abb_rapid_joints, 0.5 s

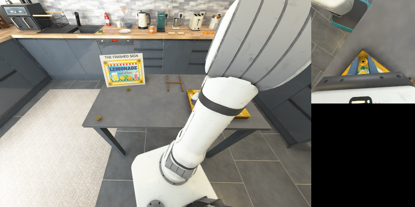R joints 47 3 136 0 41 -163, 282 -240 57, 0 0 -100, 90 43 0, 27. Torso joints 448. Base. Head -18 50. Camera -3 127 595, 61 -20 -77, -31 -95 0
MoveAbsJ [47.2,2.7,136.4,-0.1,40.9,-162.7], vmax, fine, tool0;
g_MoveTo 26.6;
Set_torso [447.9];
Set_base [0.0,0.0,0.0];
Set_head [-17.8,50.1];

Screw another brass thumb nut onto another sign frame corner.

MoveAbsJ [47.2,2.7,136.4,-0.1,41.1,-96.3], vmax, fine, tool0;
g_MoveTo 0.0;
